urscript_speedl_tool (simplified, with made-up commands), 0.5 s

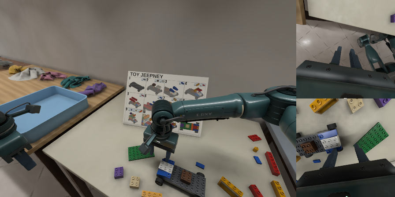R 44 428 274, 1 100 1, -90 1 43, 53. L -350 339 194, 0 100 0, 89 0 -46, 26. Base. Camera 488, 0 53 85, 100 0 0

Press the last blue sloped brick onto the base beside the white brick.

right: speedl(in_tool([0.001, 0.000, -0.009, 0.00, 0.00, 0.00]), a=5)
right: rq_move(132)
left: speedl(in_tool([0.000, 0.000, 0.000, 0.00, 0.00, 0.00]), a=5)
left: rq_move(195)
set_base([0.000, 0.000, 0.000])
